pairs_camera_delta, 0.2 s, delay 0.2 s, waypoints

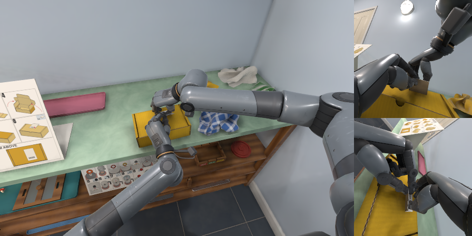R -56 -26 697, -4 42 91, -99 -14 2, 18, tips 17 30 124, 25 65 125, 6 64 125, -14 64 121. L -51 -5 648, 13 -52 85, 68 67 30, 0, tips 16 -42 124, 24 -51 124, 6 -45 64, -14 -43 57. Base. Camera 1395, 0 -68 -73

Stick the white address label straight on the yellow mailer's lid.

R: position x=+2 y=+5 z=+5 rotation rx=-0.4 ry=-0.1 rz=-0.3 grip=+7 thumb thumb_x=+0 thumb_y=-7 thumb_z=+2 index index_x=+0 index_y=-1 index_z=+1 middle middle_x=+0 middle_y=+0 middle_z=+0 ring ring_x=+0 ring_y=+0 ring_z=+0 | L: position x=-2 y=-1 z=+1 rotation rx=+0.0 ry=+0.6 rz=+0.7 thumb thumb_x=+3 thumb_y=-8 thumb_z=-2 index index_x=-1 index_y=+5 index_z=-2 middle middle_x=+0 middle_y=+0 middle_z=+1 ring ring_x=+0 ring_y=+0 ring_z=+1 | base forward=+0 left=+0 turn_left=+0.0
